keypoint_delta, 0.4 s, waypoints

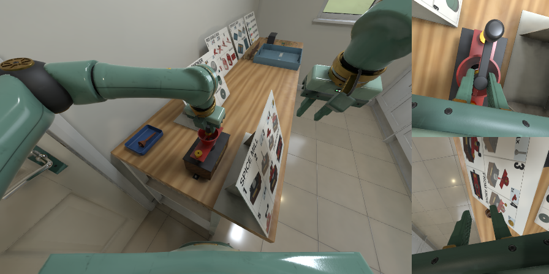R 276 237 286, 10 96 26, -93 0 38, 32. L 11 355 347, 14 95 28, 89 1 -46, 22. Base. Head 0 49. Camera 1407, 0 76 65, 100 0 0

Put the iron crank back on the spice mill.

R500500500 L500500500520500490481500510 B500500500 E501500
